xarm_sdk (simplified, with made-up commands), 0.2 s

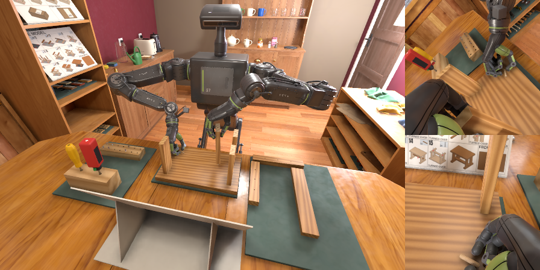R 363 -114 800, 11 50 -86, 97 -23 -1, 6, tips 18 31 106, 18 62 107, 6 43 74, -10 40 66, -21 39 59. L 430 69 983, 8 0 -100, -1 100 0, 11, tips 15 -33 124, 17 -60 126, 4 -59 126, -13 -57 120, -28 -53 109. Base. Camera 1055 164 1397, -81 -20 -56, -24 97 0
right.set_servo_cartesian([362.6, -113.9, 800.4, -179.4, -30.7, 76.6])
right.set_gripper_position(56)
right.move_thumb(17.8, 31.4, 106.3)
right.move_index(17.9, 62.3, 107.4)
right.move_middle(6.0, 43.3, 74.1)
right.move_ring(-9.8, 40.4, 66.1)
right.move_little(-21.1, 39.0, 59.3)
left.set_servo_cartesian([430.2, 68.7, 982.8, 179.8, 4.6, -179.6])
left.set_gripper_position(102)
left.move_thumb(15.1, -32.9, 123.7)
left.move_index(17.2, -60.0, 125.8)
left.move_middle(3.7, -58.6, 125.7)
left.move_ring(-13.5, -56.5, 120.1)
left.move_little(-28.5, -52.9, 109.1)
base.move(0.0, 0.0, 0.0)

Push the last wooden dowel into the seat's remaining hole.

right.set_servo_cartesian([362.0, -114.3, 797.4, -179.3, -30.7, 76.5])
right.set_gripper_position(58)
right.move_thumb(17.8, 31.5, 106.5)
right.move_index(17.4, 62.6, 108.0)
right.move_middle(5.7, 43.6, 74.4)
right.move_ring(-9.8, 40.4, 66.3)
right.move_little(-21.7, 38.9, 59.3)
left.set_servo_cartesian([430.2, 68.4, 983.1, 179.9, 4.6, -179.6])
left.set_gripper_position(0)
left.move_thumb(17.6, -67.9, 106.7)
left.move_index(19.3, -37.3, 116.1)
left.move_middle(3.9, -50.4, 121.9)
left.move_ring(-12.5, -53.2, 118.5)
left.move_little(-26.8, -53.4, 109.1)
base.move(-0.1, 0.0, 0.0)
